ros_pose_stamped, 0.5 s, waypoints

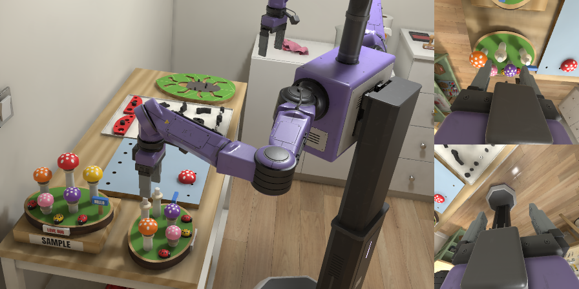R 396 -150 359, 0 0 -100, 0 -100 0, 94. L 296 556 179, 0 0 -100, 40 -92 0, 63. Camera -463 1342 983, 49 -70 -52, -79 -61 8
right_pose: {position: {x: 0.3963, y: -0.1500, z: 0.3586}, orientation: {x: 1.000, y: 0.000, z: 0.000, w: 0.000}}
right_gripper: {position: 0.0940}
left_pose: {position: {x: 0.2956, y: 0.5561, z: 0.1790}, orientation: {x: -0.979, y: -0.204, z: -0.001, w: 0.001}}
left_gripper: {position: 0.0628}

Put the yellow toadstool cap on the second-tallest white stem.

right_pose: {position: {x: 0.3966, y: -0.1500, z: 0.3584}, orientation: {x: 1.000, y: 0.000, z: 0.000, w: 0.000}}
left_pose: {position: {x: 0.4239, y: 0.4202, z: 0.1317}, orientation: {x: -0.973, y: -0.231, z: 0.000, w: -0.001}}
